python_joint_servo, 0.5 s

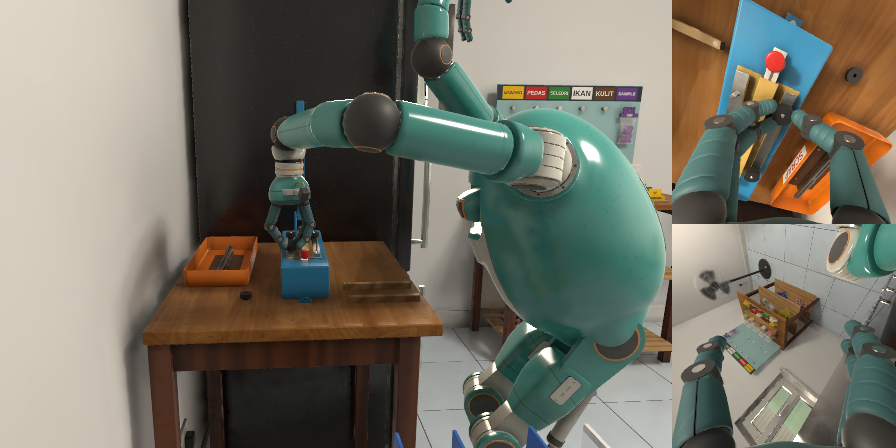R joints 160 -4 41 79 2 115 26, 120 -243 624, -49 -50 -71, 70 26 -66, 126, tips 0 -75 146, 12 74 147, -12 74 147. L joints 119 58 -87 90 -78 84 90, 555 150 100, -1 1 -100, 83 56 0, 15, tips 0 17 145, 12 -16 147, -12 -15 146. Torso joints 394. Base. Camera 307 1211 381, 13 -97 -21, -99 -14 1
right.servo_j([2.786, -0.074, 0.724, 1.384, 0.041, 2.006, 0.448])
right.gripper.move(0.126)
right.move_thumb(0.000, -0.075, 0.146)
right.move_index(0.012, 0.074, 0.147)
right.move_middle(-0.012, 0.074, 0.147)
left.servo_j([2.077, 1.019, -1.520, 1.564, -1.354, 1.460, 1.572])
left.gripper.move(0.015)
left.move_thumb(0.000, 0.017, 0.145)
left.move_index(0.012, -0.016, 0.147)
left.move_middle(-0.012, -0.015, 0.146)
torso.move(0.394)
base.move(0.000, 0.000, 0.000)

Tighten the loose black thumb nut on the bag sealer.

right.servo_j([2.794, -0.070, 0.723, 1.375, 0.040, 2.008, 0.446])
left.servo_j([2.044, 1.014, -1.456, 1.567, -1.386, 1.500, 0.380])
left.gripper.move(0.000)
left.move_thumb(0.000, 0.002, 0.139)
left.move_index(0.012, -0.004, 0.142)
left.move_middle(-0.012, -0.007, 0.144)
torso.move(0.392)
